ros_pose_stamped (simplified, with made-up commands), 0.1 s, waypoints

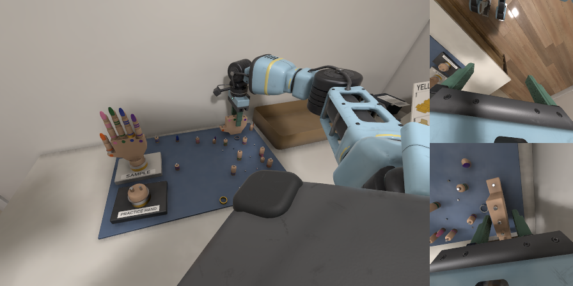R 496 -633 75, 0 0 -100, 80 -60 0, 45. L 322 173 366, 0 0 -100, 0 100 0, 110. Base. Head -52 40. Camera 177 -67 487, 47 -61 -64, -79 -61 0
right_pose: {position: {x: 0.4961, y: -0.6333, z: 0.0748}, orientation: {x: -0.895, y: -0.446, z: 0.000, w: 0.001}}
right_gripper: {position: 0.0448}
left_pose: {position: {x: 0.3224, y: 0.1734, z: 0.3664}, orientation: {x: 0.000, y: 1.000, z: -0.001, w: 0.001}}
left_gripper: {position: 0.1100}
base: {forward: 0.0000, left: 0.0000, turn_left: 0.000}
head: {pan: -0.916, tilt: 0.700}

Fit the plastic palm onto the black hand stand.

right_pose: {position: {x: 0.4961, y: -0.6333, z: 0.0708}, orientation: {x: -0.892, y: -0.453, z: 0.001, w: 0.001}}
left_pose: {position: {x: 0.3222, y: 0.1736, z: 0.3663}, orientation: {x: 0.000, y: 1.000, z: 0.000, w: 0.000}}
base: {forward: 0.0001, left: 0.0002, turn_left: 0.001}
head: {pan: -0.915, tilt: 0.696}
